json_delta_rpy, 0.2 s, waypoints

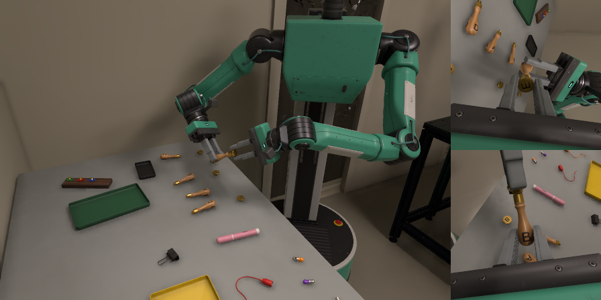R 502 -346 139, 53 54 -65, 84 -42 34, 23. L 521 -280 172, -21 -86 -47, -29 -41 87, 24. Camera 1377 -167 642, -87 -15 -47, -17 99 0

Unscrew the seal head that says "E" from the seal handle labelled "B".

{"right": {"position": {"x": -0.1, "y": -0.4, "z": 0.0}, "rotation": {"roll": -0.2, "pitch": 0.2, "yaw": 0.1}, "grip": 0.00}, "left": {"position": {"x": -0.2, "y": -0.1, "z": 0.6}, "rotation": {"roll": 25.3, "pitch": 39.9, "yaw": 35.7}, "grip": 0.12}}
